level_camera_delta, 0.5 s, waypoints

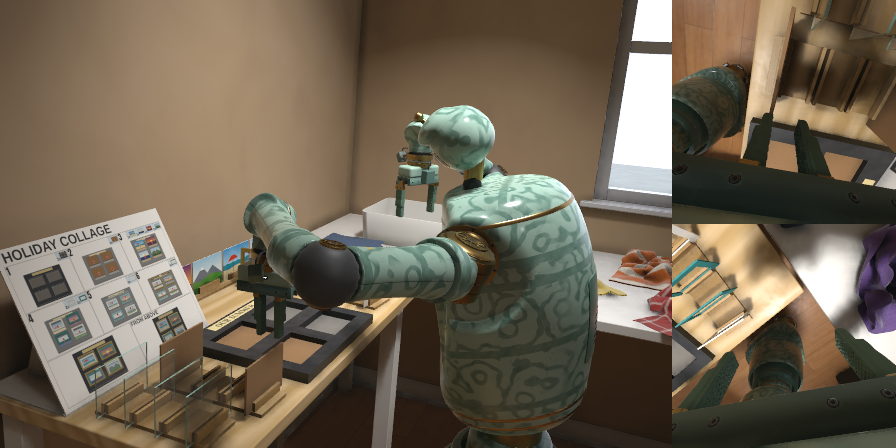R 234 369 1694, 1 100 0, 76 0 65, 110. L -94 480 1106, 3 100 -2, -91 4 41, 26. Base. Camera 605, 1 24 97, 100 -6 0

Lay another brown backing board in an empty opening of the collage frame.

R500500500500498500500 L499486452499500501500
